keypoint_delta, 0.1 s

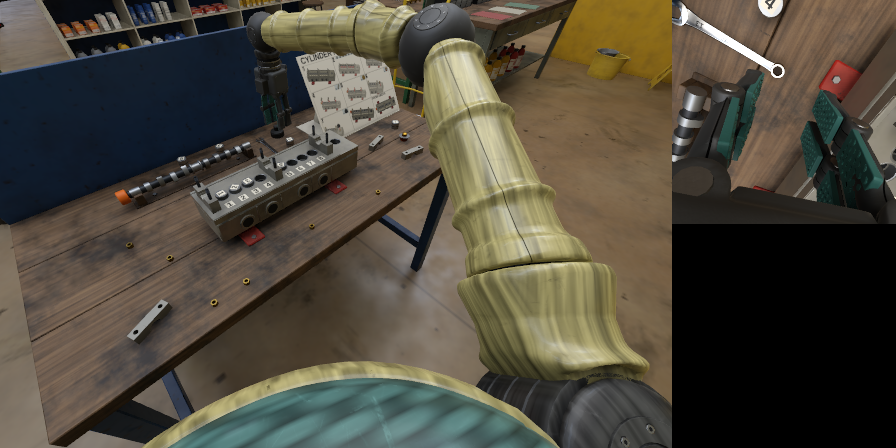R -184 425 851, 0 100 0, 80 0 -59, 45. Base. Camera 571, 0 73 68, 100 0 0

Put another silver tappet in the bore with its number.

R507529549501501503504501507 B500500500
